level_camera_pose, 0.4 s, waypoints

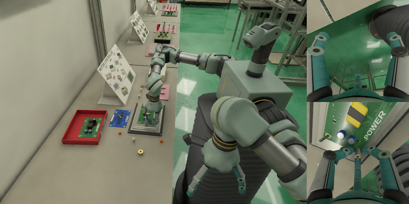R 11 770 830, 0 100 -2, 99 0 -13, 26, tips 0 -21 146, 18 11 147, -18 10 147. L 176 512 315, 0 100 0, -5 0 100, 142, tips 0 82 147, 71 -41 147, -71 -41 147. Base. Camera 823, 1 61 79, 100 -1 0
R503692458500600498599500487026t500500500i500500500m500500500 L544628329500600500495500600142t500500500i500500500m500500500 B500500500

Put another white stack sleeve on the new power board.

R503687458500600498599500487026
